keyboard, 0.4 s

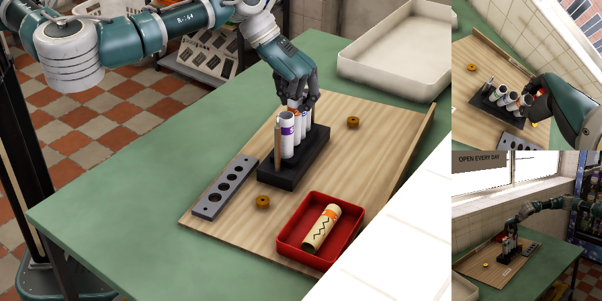R 103 586 898, -1 100 -1, 86 1 -50, 21, tips 15 29 124, 24 65 125, 5 65 125, -10 43 56, -22 42 51. Base. Camera 748, -3 61 79, 100 5 0

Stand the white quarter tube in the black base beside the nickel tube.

> a1 f2 x15
